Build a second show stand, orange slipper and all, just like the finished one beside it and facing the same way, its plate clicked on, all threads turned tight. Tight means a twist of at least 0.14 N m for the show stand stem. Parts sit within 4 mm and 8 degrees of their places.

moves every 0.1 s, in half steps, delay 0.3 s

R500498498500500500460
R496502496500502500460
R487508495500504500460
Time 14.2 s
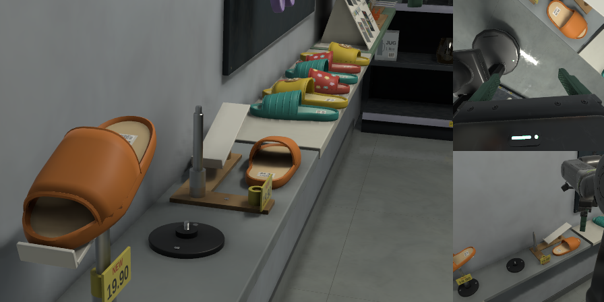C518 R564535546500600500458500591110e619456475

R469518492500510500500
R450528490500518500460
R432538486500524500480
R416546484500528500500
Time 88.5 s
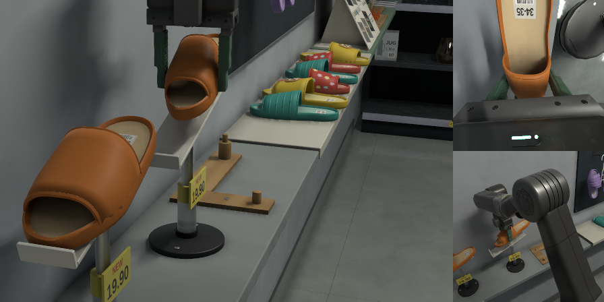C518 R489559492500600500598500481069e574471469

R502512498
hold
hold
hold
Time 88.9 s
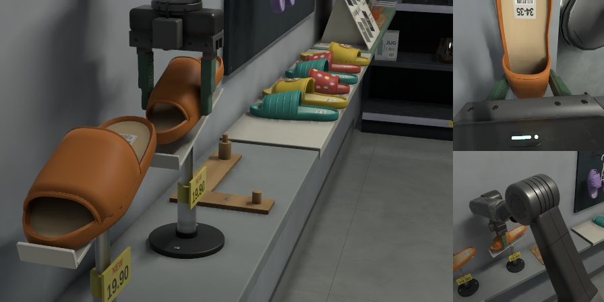C518 R485565489500600500596500473069e570474468

hold
hold
R504496502
hold
R504498500
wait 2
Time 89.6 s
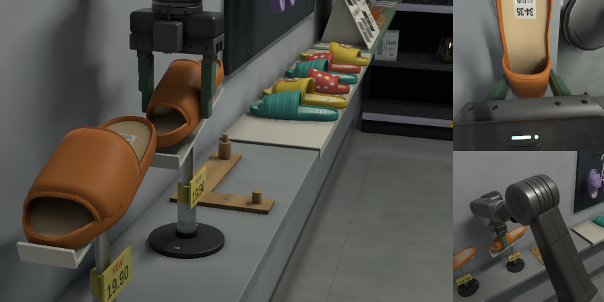C518 R485565489500600500596500473069e570474468

R502502498500494504500
R502508498503490508500
R504510498503490508500
R504512498501490506500
R502512500
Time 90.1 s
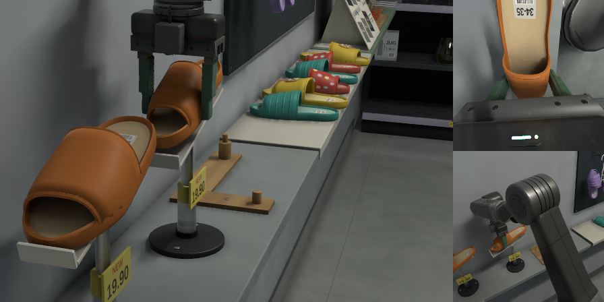C518 R485566489498600500597502476069e570473468

R502508502
hold
R504500500
hold
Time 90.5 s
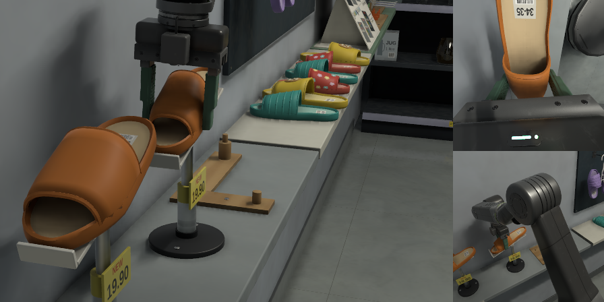C518 R485569489495600501598505481069e571473467

hold
R504500500500500500540
R504500500500500500540
R504500500500500500540
R504498500500500500540
hold
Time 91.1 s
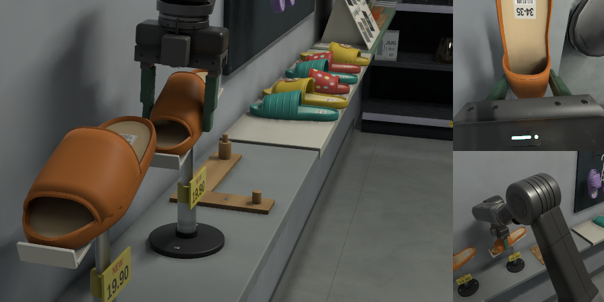C518 R485570489494600501598506481069e571473468

R502498500
R502492502
R505480507
R510458517
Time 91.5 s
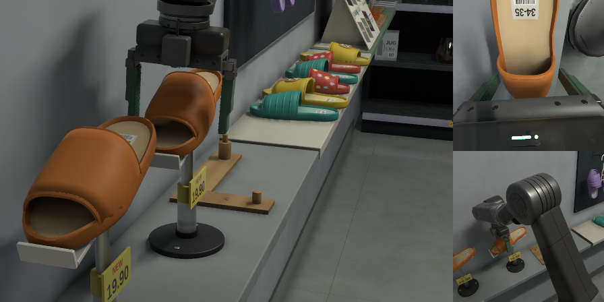C518 R486570489495600501598506481110e571473468

R513436527500500500500
R525430525
R542442517
R567454506
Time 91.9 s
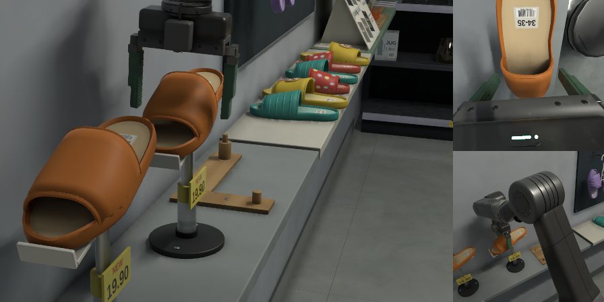C518 R487563492495600501598506481110e573472468

R594466495
R607474487
R603478488
R583484490
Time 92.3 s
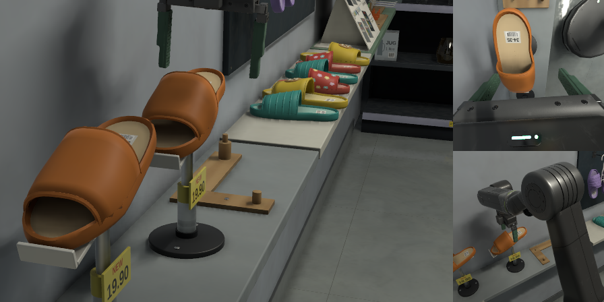C518 R498552495495600501598506481110e584466469

R556488493
R528494497
R510498497
hold
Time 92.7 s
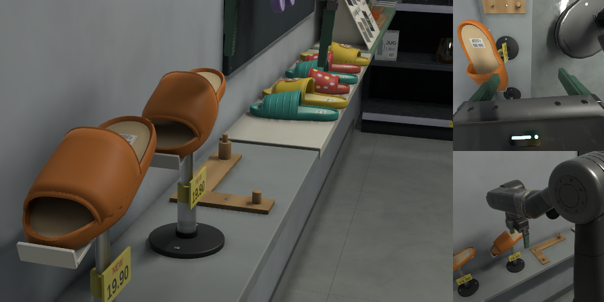C518 R518548492494600501598506481110e604458467

hold
hold
hold
hold
